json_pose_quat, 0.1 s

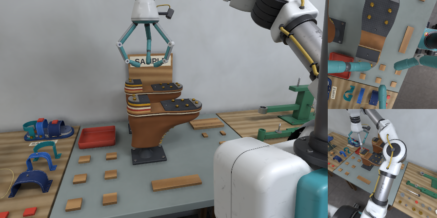R 553 71 342, 0 -1 -100, -93 37 0, 47, tips 0 -30 167, 26 15 168, -26 15 168. Base. Camera -76 247 485, 87 -32 -38, -34 -94 0
{"arm": {"position": [0.553, 0.071, 0.342], "rotation": [0.002, 0.563, -0.827, 0.002], "gripper": 0.047, "thumb": [0.000, -0.030, 0.167], "index": [0.026, 0.015, 0.168], "middle": [-0.026, 0.015, 0.168]}, "base": [0.000, 0.000, 0.000]}

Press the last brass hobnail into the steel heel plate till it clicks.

{"done": true}
